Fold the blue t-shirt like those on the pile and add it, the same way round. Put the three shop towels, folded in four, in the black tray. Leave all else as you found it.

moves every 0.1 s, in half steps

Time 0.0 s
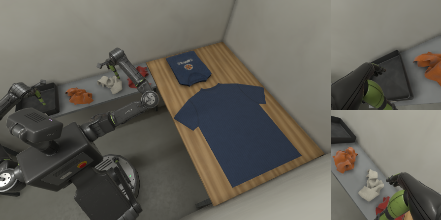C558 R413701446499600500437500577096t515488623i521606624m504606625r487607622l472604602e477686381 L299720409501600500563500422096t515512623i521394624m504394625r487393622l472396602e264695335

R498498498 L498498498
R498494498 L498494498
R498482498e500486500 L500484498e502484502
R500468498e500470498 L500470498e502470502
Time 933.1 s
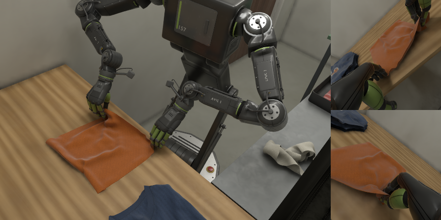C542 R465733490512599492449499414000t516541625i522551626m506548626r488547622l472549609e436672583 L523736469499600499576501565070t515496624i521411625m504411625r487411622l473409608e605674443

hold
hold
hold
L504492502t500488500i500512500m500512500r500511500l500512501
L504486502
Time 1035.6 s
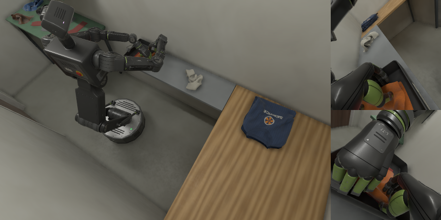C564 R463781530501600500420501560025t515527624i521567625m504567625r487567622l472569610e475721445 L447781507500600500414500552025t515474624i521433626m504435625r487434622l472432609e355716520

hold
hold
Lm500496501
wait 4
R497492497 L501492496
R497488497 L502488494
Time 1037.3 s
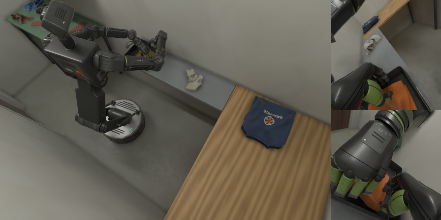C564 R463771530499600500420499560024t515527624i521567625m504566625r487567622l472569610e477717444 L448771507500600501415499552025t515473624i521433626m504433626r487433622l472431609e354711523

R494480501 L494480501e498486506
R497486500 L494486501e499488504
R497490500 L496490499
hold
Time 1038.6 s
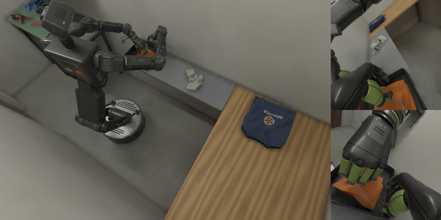C564 R464758529500600500426500567024t515527624i521567625m504566625r487567622l472569610e481711440 L442758509500600500410500544025t515473624i521433626m504433626r487433622l472431609e346702531

R511454483498516499500 L477456507500486500500e478470518
R511456480498520499500 L475460508500484500500e478466518
R511458480500524500500 L477460507500484500500
R512458476500524500500 L478462505500484500500
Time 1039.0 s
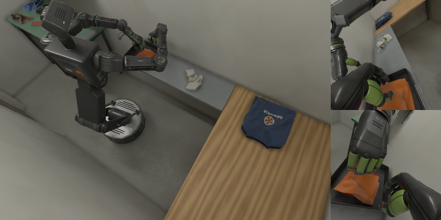C564 R467748525500600500437500578024t515527624i521567625m504566625r487567622l472569610e484707433 L437748511500600500406500533025t515473624i521433626m504433626r487433622l472431609e340695535

R513458472500524500500 L478462505500482500500
R514460467500524500500 L478462505500482500500
R513462464500524500500 L478464505500482500500
R513462462500524500500 L478466505500484500500
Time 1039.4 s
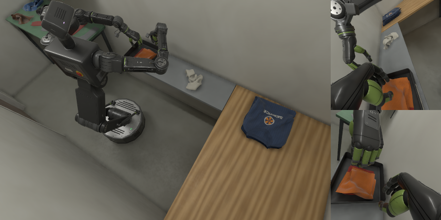C564 R471740519500600500452500588024t515527624i521567625m504566625r487567622l472569610e486702424 L433741512500600500402500520025t515473624i521433626m504433626r487433622l472431609e336690538

R514464460500524500500 L479468506498484499500
R516466459500524500500 L481470505500482500500
R515468456500522500500 L481472505500484500500
R515472456500522500500 L482476503500486500500
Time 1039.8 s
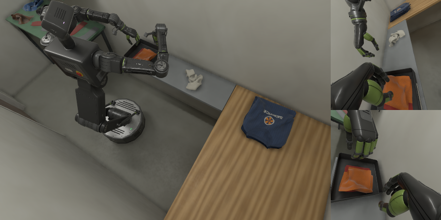C564 R475733510500600500468500595024t515527624i521567625m504566625r487567622l472569610e486696413 L429735513500600500400500508025t515473624i521433626m504433626r487433622l472431609e332685539

R513476459500520500500 L485480503500486500500e490478502
R511480465500516500500 L487484503500488500500
R507484472500510500500 L489488501500492500500
R501492486500506500500 L493494499500496500500
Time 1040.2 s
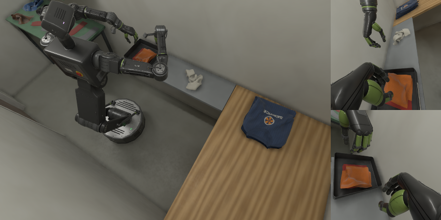C564 R478729502500600501480499598024t515527624i521567625m504566625r487567622l472569610e485692404 L427731514500600500400500499025t515473624i521433626m504433626r487433622l472431609e329682540

R498496496 L497496500
hold
hold
R495500506500494500500t500494500i500506500m500506500r500506500l500507500 L500500497500504500500t500502500i500499500m500498500r500498500l500498500
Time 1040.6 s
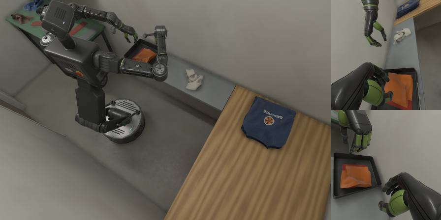C564 R478729502500600500481500598024t515527624i521567625m504566625r487567622l472569610e485691404 L427731514500600500400500499025t515473624i521433626m504433626r487433622l472431609e329682540

R492506516500490500500t500493500i500507500m500507500r500507500 L503504497500506500500
R489512527500486500500 L508510496500510500500i500499500
R488516531498482499500 L511514496500514500500
R485522534498478499500 L512518494500516500500
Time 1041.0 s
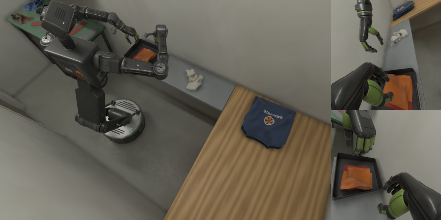C564 R476732507500600500471500596038t515521624i521573625m504573625r487574622l472575610e486695410 L429734514500600500400500506028t515475625i521432626m504431626r487431622l472429609e331684540

R484526536500476500500 L513520493500516500500
R482528535500474500500 L515524491500518500500
R482528532500474500500 L515528491500518500500
R482530532500476500500 L516528493501518498500
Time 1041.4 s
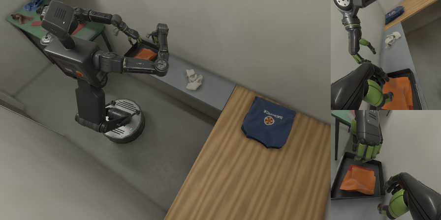C564 R473738515500600500454500589038t515521624i521574625m504573625r487574622l472575610e486701420 L432739513500600500402500519028t515475625i521432626m504431626r487431622l472429609e335688538

R483534530500476500500e495520545 L516530493501518498500
R483534527500476500500e493520543 L518532491500518500500
R484534526501476498500e491522539 L516534490500518500500
R484538523501474498500e490522538 L518534491500518500500
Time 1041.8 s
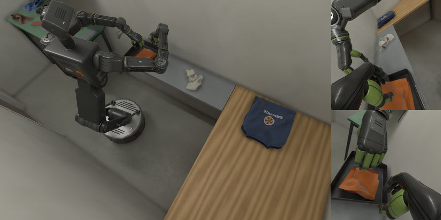C564 R470746521500600499439500579038t515521624i521574625m504573625r487574622l472575610e484705430 L437747511500600500405500532028t515475625i521432626m504431626r487431622l472429609e340694536

R484538520500476500500e490518538 L518534491500516500500
R483538517500480500500 L518536491500514497500
R482540516500484500500 L518540491498514496500
R483546515500486500500 L518544491498512496500
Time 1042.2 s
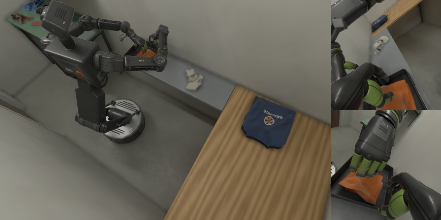C564 R467755525500600499427500568038t515521624i521574625m504573625r487574622l472575610e482709437 L441755509501600499410501543028t515475625i521432626m504431626r487431622l472429609e345701532

R484546513500488500500 L519546490499510494500
R486544511501490498500 L518546491498510493500
R487542510501492498500 L515542491497510495500
R491534505500494500500 L512534492498508496500e519522480
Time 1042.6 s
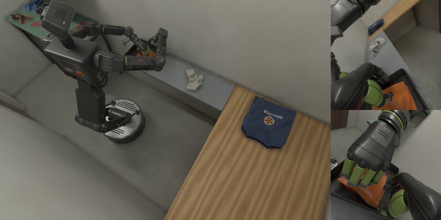C564 R465765528500600499422501562038t515521624i521574625m504573625r487574622l472575610e479714441 L446765508504600497413505550028t515475625i521432626m504431626r487431622l472429609e349710527

R490524502500494500500 L509526495500504497500
R493512499 L504514495500502497500
hold
hold
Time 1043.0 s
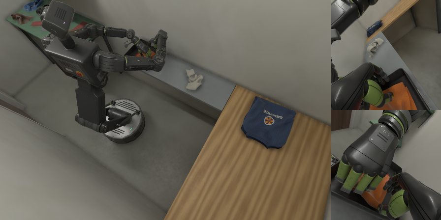C564 R464769529500600499420501560038t515521624i521574625m504573625r487574622l472575610e478716443 L448769507506600496415507552028t515475625i521432626m504431626r487431622l472429609e351712525

hold
hold
hold
L497496500
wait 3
R497500500 L496498499
R497502500 L496502499
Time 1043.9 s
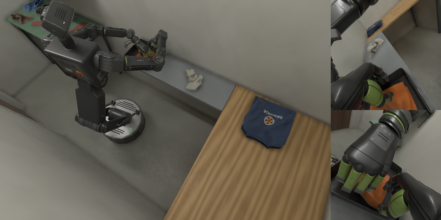C564 R464769529500600499420501560038t515521624i521574625m504573625r487574622l472575610e478716443 L447769507506600496415507552028t515475625i521432626m504431626r487431622l472429609e351712525

R497506497 L496506499
R497508497 L497508497
R497508497 L497508497
R497508497 L497508497
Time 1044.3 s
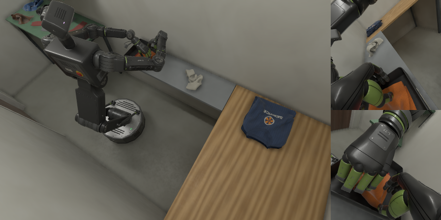C564 R464771529500600499420501560038t515521624i521574625m504573625r487574622l472575610e478717443 L447771507506600496415507552028t515475625i521432626m504431626r487431622l472429609e351713525

R497508497 L498506499
R497508497 L498506499
R497508497 L497508497
R497510497 L497508497
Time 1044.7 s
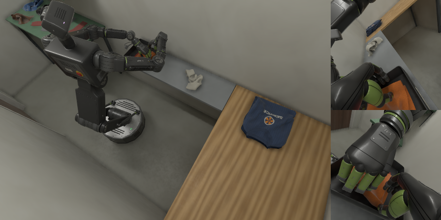C564 R463774528500600499420501560038t515521624i521574625m504573625r487574622l472575610e478718442 L447773507506600496415507551028t515475625i521432626m504431626r487431622l472429609e351714524

R497508497 L497508497
R497508497 L497506497
R497508497 L496508499
R497510497 L496508499
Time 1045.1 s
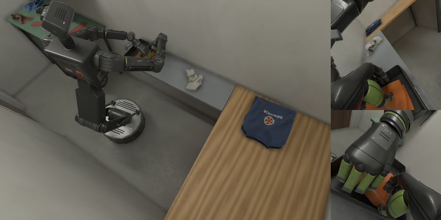C564 R463776528500600499420500560037t515521624i521574625m504573625r487574622l472575610e477719442 L447776507506600496415507552028t515475625i521432626m504431626r487431622l472429609e351715524

R497510497 L498508499
R497510497502502501500 L498506499
R500510497t500497500 L497506497
R498496499500500500500 L498498499
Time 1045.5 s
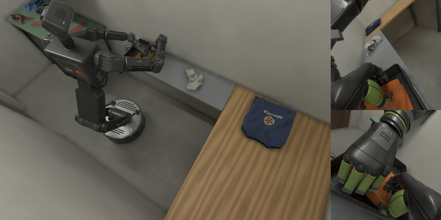C564 R463778528500600500421500561035t515524624i521574625m504573625r487574622l472575610e477720442 L447778507506600496415507551028t515475625i521432626m504431626r487431622l472429609e351717523

Rt499495501 L498494499
R498494499t499494501
R500498497
Rt499495500
Rt500494500
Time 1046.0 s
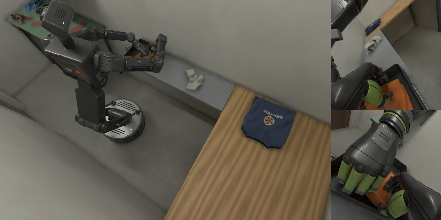C564 R463778528500600500420500560036t515522624i521574625m504573625r487574622l472575610e477720442 L447777507506600496415507551028t515475625i521432626m504431626r487431622l472429609e351716523

Rt500498500i500498500m500498500r500497500l500499500
Rt500502500i500499500m500499500l500497500
R500500497t501511498i500495499m500497499 L497500497
R498504499t501519495i500491498m500495498 L496502499500500497500
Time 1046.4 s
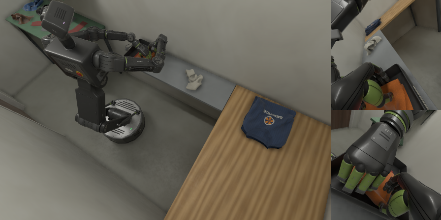C564 R463778528500600500420500561026t516529623i521570624m504571625r487571622l472573610e477720442 L447777506506600496415507552028t515475625i521432626m504431626r487431622l472429609e351716523

R496506499t501518495i500491498 L494504501
R494506501t499490502i500503501m500501501 L494504501498500496500
R494506501501500498500i500506502 L496506499
R494504501 L496504499
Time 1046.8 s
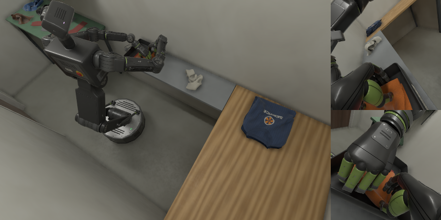C564 R462780528500600500420500561027t515528623i521570625m504570625r487571622l472573610e476721442 L447779507508600495415509551028t515475625i521432626m504431626r487431622l472429609e350718523

R497504497 L496502499500500497500
Rt500495501
R498498499t500495501 L498498499500500500500
R500496497t500494501
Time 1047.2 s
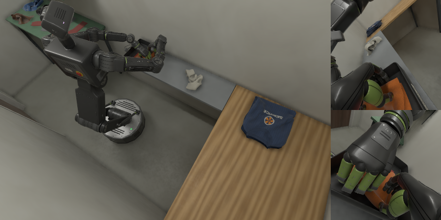C564 R462780528501600500420500560030t515525624i521570625m504570625r487571622l472573610e476721443 L447779507509599495415510551028t515475625i521432626m504431626r487431622l472429609e349719523

L498496499
Rt500495501
hold
Rt501495501
Rt501502500i500497500m500497500r500496500l500497500 Lt500496500i500504500m500505500r500504500l500504500
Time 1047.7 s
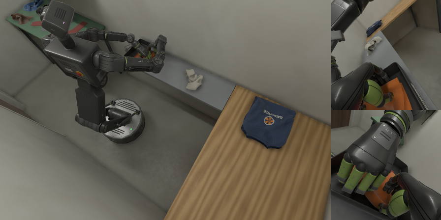C564 R462780528500600500420500560032t515523625i521570625m504570625r487571622l472572610e476721442 L447779507509599495415510551028t515475625i521432626m504432626r487431622l472429609e349719523

R501498496t500506500i500495500m500495500r500495500l500496500 Lt500494500i500506500m500506500r500505500l500505500
Rt500507500i500495500r500495500l500495500 Li500506500m500506499r500505500l500505500
Rt500506500i500495500m500495500r500495500l500494500 Lt500495500i500506500m500506499r500505500l500505500
Rt500505500i500495500m500495500r500495500l500494500 Lt500495500i500506500m500506500r500505500l500505500
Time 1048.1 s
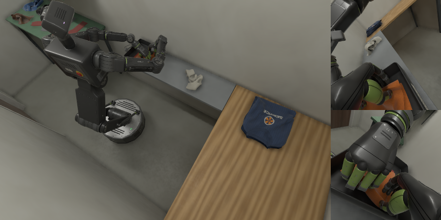C564 R463780528500600500420500561018t515531625i521563625m504564625r487564622l472565610e476721442 L447779507509600495415510551013t515468625i521440626m504440625r487438622l472436609e349719523

Rt500505500i500495500m500495500r500494500l500494499 Lt500495500i500506500m500505500r500505500l500506500
Rt500505500i500495500m500495500r500494500l501493500 Lt500495500i500506500m500505500r500505500l500506500
Rt500506500i500495500m500495500r500494500l501494500 Lt500495500i500507500m500505500r500505500l500506500
Rt500506500i500495500m500495500r500494500l500495500 Lt500495500i500507499m500505500r500505500l500506500
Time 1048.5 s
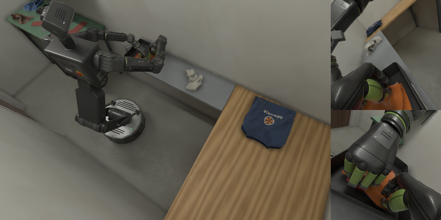C564 R463780528500600500420500561005t515537625i521557626m504557625r487556622l473557610e476721442 L447779507509599495415510551002t515463625i521447626m504446626r487445622l472444609e349719523

Rt500506500i500495500m500495500r500494500l500494500 Lt500494500i500507498m500506500r500506500l500506500
Rt500507500i500494500m500495500r500494500l500495500 Lt500492499m500506499r500506500l500506500
Rt500507500i500494500m500495500r500494500l500494500 Lt500491498m500502499r500506500
Ri500493498m500495500 Lt502479492i498511496m500505497
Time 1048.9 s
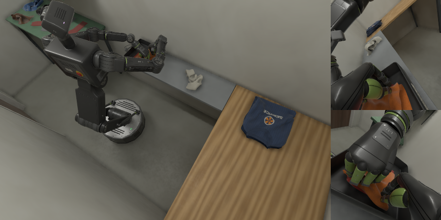C564 R463780528500600500420500561000t515542626i521553626m504551626r487549622l472550610e476721442 L447779507509600495415510551000t515461626i522448626m504449626r487452622l472451610e349719523

Ri500493498m500495500 Lt504467484i497518492m501508495
Rt501515495i499493497m500498498 Lt505462480i497523489m501510494
Rt503529488i498487494m500495496
Rt506540480i497479490m501491494 Lt505468482i496518491m501512494
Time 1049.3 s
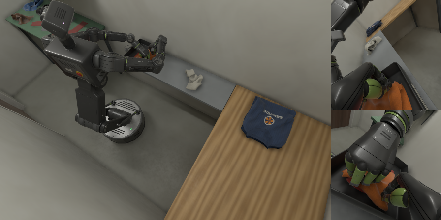C564 R463780528500600500420500561000t512545625i518552626m504551625r487548622l472549610e476721442 L447779507509600495415510551000t514454623i522452625m502448626r487453622l472451610e349719523

Rt507538480
R497498500 Li496519490
R497500500 L497500497
L496500499502500501500
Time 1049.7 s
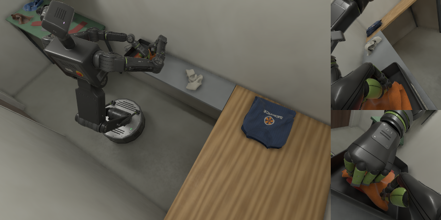C564 R462781528500600500420500561000t514547624i523551626m506551626r487548622l472549610e476721442 L447780507509600495415510551000t513452623i522452625m501448626r487453622l472451610e349719523

R497500497 L496502499
R496500499
R496500499 L498500499499500502500
hold
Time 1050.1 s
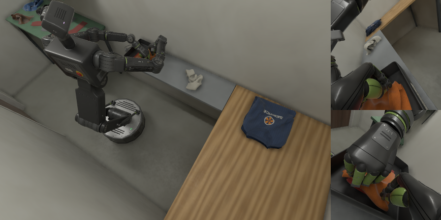C564 R462781528500600500420500561000t514547624i523551626m506551626r487548622l472549610e476721442 L447780507507600495415509551000t513452623i522452625m501448626r487453622l472451610e350719522

R498500499 L497498497
R498498499
hold
hold
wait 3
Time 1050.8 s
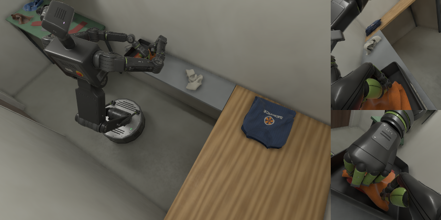C564 R462781528500600500420500561000t514547624i523551626m506551626r487548622l472549610e476721442 L447780507507600495415509551000t513452623i522452625m501448626r487453622l472451610e350719522

R497494500 L497496500
R496490499 L496492499502500501500
R494486501 L496486499
R494482501499498502500 L496484499503500503500
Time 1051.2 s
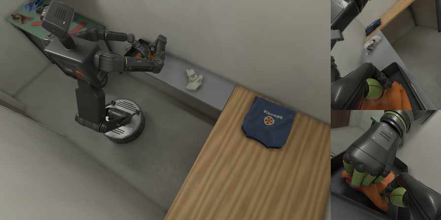C564 R462780528500600500420500561000t514547624i523551626m506551626r487548622l472549610e476721442 L446779507506600496415508551000t513452623i522452625m501448626r487453622l472451610e350718523

R494480501 L497482500503500503500
R493480502500500500500r500499500 L496482499503502503500
R495480503 L496482499
R496480502 L496482499502500501500
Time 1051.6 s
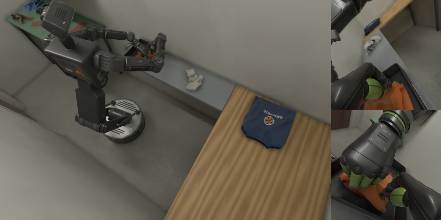C564 R461776529500600500420500560000t514547624i523551626m506551626r487547622l472549610e477720443 L446775507505600498415505552000t513452623i522452625m501448626r487453622l472451610e350715524

R496484499 L497484500500500503500
R496488499 L496488499500500503500
Rt501496500i498500500m498499500r500504500l500504500 L496492499502500501500
hold
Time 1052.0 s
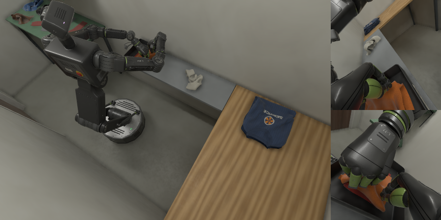C564 R461774529500600500420500560000t514544625i522552626m505551626r487549622l472551609e477719443 L446774507503600499415503552000t513452623i522452625m501448626r487453622l472451610e351714524

Rt500497499i499500500m498500500 L497498500
Rt501503498i500498499m499499499
hold
Rt501505499i500498499
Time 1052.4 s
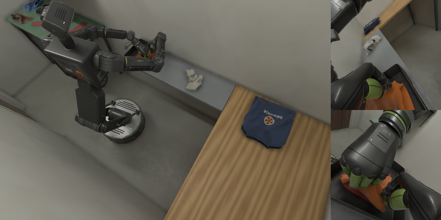C564 R461774529500600500420500560000t514542624i521551626m504551625r487551622l472553610e477719443 L446774507503600499415503552000t513452623i522452625m501448626r487453622l472451610e351714524

Rt501505499m500499500
R496496499t501503499i500499500m501500500r500502500l500501500 L497496497
R496492499t501493500i501508501m500508501r500508500l499509501 L496492499
R497488500t501481501i501516501m500516501r500519500l499516501 L494488501
R497484500t501478500i501518500m500518500r500520500l500517500 L492484501
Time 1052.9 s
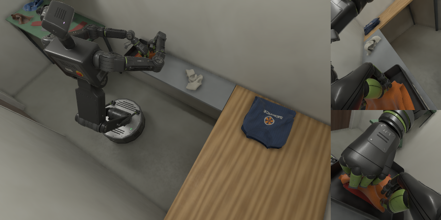C564 R461773529500600500420500560017t515531625i522563627m504562626r487564622l471565611e477719443 L445772507503600499415503552000t513452623i522452625m501448626r487453622l472451610e350713525

R494484501t500485500i499515499m500512499l501511499 L490482500502500501500
R494482501m500508499l502507499 L490480500
R494482501t500498500i499503499l501504499 L491480498500498503500
R494482501 L491480498
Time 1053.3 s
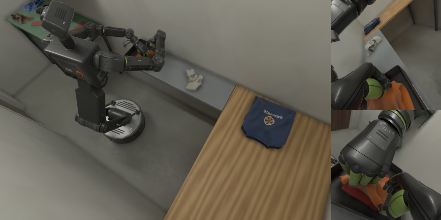C564 R460770530500600500420500560037t515521625i521573626m504573625r487573622l473575609e477718443 L444769507502600499414502552000t513452623i522452625m501448626r487453622l472451610e349711527

R494482501 L490480500502500501500
R494482501 L490480500
R496484499 L492484501
R497488500 L493486499499500502500
